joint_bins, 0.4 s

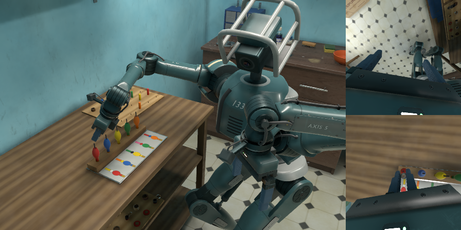R joints 104 26 -97 87 -107 91 92, 584 -152 151, 43 -26 -86, -53 -85 0, 15. L joints 25 127 1 117 133 -98 23, 270 379 281, 0 0 -100, 0 -100 0, 110. Torso joints 244. Base. Camera 611 828 822, -27 -80 -53, -94 33 -2

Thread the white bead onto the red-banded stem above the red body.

125 125 127 127 126 127 131 0 128 128 128 128 128 128 128 255 128 128 128 128
